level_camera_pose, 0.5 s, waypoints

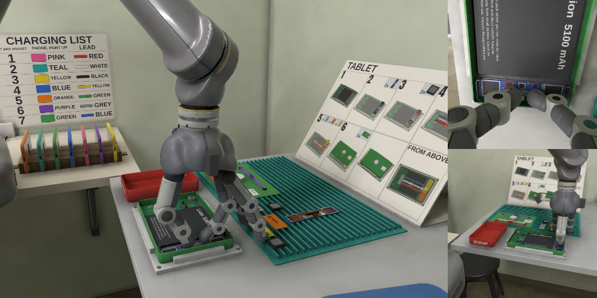R -45 312 530, -5 100 -2, 92 5 38, 5, tips 0 -13 176, 30 101 174, 0 15 177, -30 100 174. Camera 1152, 0 31 95, 100 0 0
R489578383495600498592505538005t500500500i500500500m500500500r500500500

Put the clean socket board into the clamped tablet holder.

R494571383495600498592506538014t500493500i500524484m500502501r500523484
